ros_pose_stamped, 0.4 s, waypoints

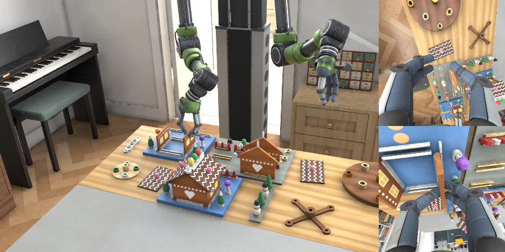R 504 -32 95, 34 6 -94, -1 100 6, 2, tips 0 -10 145, 12 10 146, -12 10 146. L 449 489 294, 17 12 -98, 95 -29 12, 30, tips 0 24 145, 12 -23 146, -12 -24 147. Base. Camera 1863 635 951, -79 -39 -48, -41 91 -7
right_pose: {position: {x: 0.5042, y: -0.0319, z: 0.0952}, orientation: {x: 0.000, y: 0.985, z: 0.033, w: 0.172}}
right_gripper: {position: 0.0025}
right_thumb: {thumb_x: 0.0000, thumb_y: -0.0095, thumb_z: 0.1448}
right_index: {index_x: 0.0115, index_y: 0.0099, index_z: 0.1465}
right_middle: {middle_x: -0.0115, middle_y: 0.0102, middle_z: 0.1462}
left_pose: {position: {x: 0.4487, y: 0.4893, z: 0.2937}, orientation: {x: 0.796, y: 0.596, z: 0.104, w: 0.000}}
left_gripper: {position: 0.0303}
left_thumb: {thumb_x: 0.0000, thumb_y: 0.0240, thumb_z: 0.1450}
left_index: {index_x: 0.0115, index_y: -0.0230, index_z: 0.1463}
left_middle: {middle_x: -0.0115, middle_y: -0.0237, middle_z: 0.1468}
base: {forward: 0.0000, left: 0.0000, turn_left: 0.000}

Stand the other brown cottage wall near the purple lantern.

right_pose: {position: {x: 0.5042, y: -0.0319, z: 0.0812}, orientation: {x: 0.001, y: 0.985, z: 0.033, w: 0.172}}
right_gripper: {position: 0.0000}
right_thumb: {thumb_x: 0.0000, thumb_y: 0.0039, thumb_z: 0.1379}
right_index: {index_x: 0.0115, index_y: -0.0027, index_z: 0.1408}
right_middle: {middle_x: -0.0115, middle_y: -0.0025, middle_z: 0.1404}
left_pose: {position: {x: 0.4487, y: 0.4890, z: 0.2940}, orientation: {x: 0.800, y: 0.591, z: 0.104, w: 0.001}}
left_gripper: {position: 0.0304}
left_thumb: {thumb_x: 0.0000, thumb_y: 0.0241, thumb_z: 0.1450}
left_index: {index_x: 0.0115, index_y: -0.0224, index_z: 0.1462}
base: {forward: 0.0002, left: 0.0000, turn_left: 0.000}
